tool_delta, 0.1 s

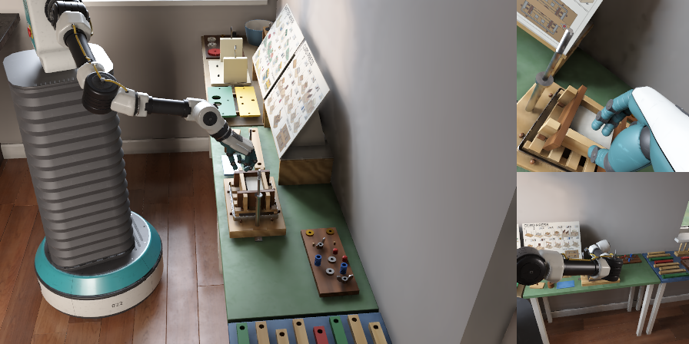R -25 1029 1513, 0 100 -1, 100 0 7, 19, tips 15 30 124, 25 63 126, 6 64 126, -10 40 63, -22 40 57. Base. Camera 1195, 2 57 82, 100 -3 0

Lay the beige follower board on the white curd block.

R539473510500501502505t500497500i500503499m500503500r500500501l500500502 B500500500
